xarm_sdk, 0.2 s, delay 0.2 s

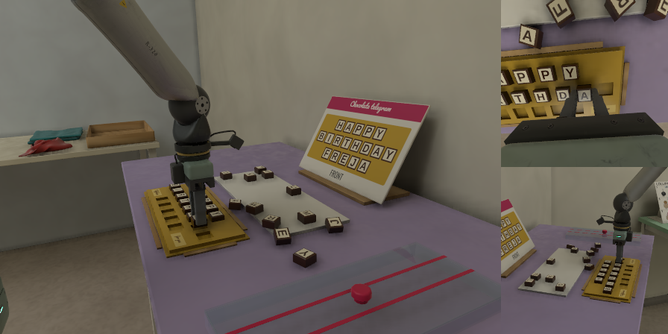R 467 241 35, -1 0 -100, 0 -100 0, 27. Camera 325 -421 322, 35 90 -27, 93 -38 -4
arm.set_servo_cartesian([466.8, 240.8, 35.2, 179.8, 0.3, 0.0])
arm.set_gripper_position(207)

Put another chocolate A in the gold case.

arm.set_servo_cartesian([466.4, 240.6, 25.4, 179.9, 0.3, 0.0])
arm.set_gripper_position(178)
